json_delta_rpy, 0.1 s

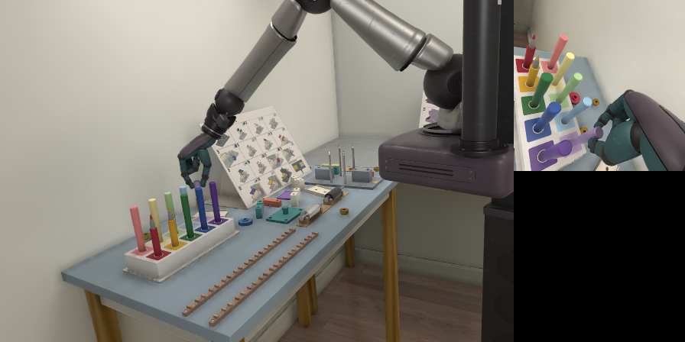R 564 379 147, 1 2 -100, 50 86 2, 5, tips 15 32 124, 16 60 125, 6 45 63, -10 43 56, -22 42 51. Base. Camera -356 853 420, 78 -58 -25, -61 -78 -11

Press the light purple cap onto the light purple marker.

{"arm": {"position": {"x": 0.1, "y": 0.0, "z": 5.1}, "grip": 0.11, "thumb": {"thumb_x": 0.3, "thumb_y": -3.5, "thumb_z": 0.1}, "index": {"index_x": -0.1, "index_y": 3.6, "index_z": 0.2}, "ring": {"ring_x": -0.1, "ring_y": -0.2, "ring_z": 0.9}}}
